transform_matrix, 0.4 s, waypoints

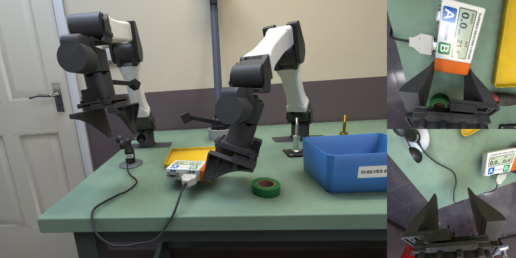R 391 -258 139, 4 10 -99, 16 98 10, 70. L 420 -40 36, -2 -31 -95, -97 23 -5, 66. Camera 945 -21 264, -97 -9 -22, -8 99 -7
right matrix: -0.986 0.159 0.044 0.391 0.163 0.982 0.098 -0.258 -0.027 0.104 -0.994 0.139; gripper: 0.070
left matrix: -0.237 -0.971 -0.023 0.420 -0.921 0.232 -0.314 -0.040 0.311 -0.053 -0.949 0.036; gripper: 0.066

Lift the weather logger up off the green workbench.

right matrix: -0.937 0.341 0.078 0.387 0.350 0.915 0.199 -0.215 -0.004 0.214 -0.977 0.163; gripper: 0.066
left matrix: -0.472 -0.880 0.048 0.416 -0.836 0.430 -0.342 -0.033 0.281 -0.201 -0.938 0.072; gripper: 0.061
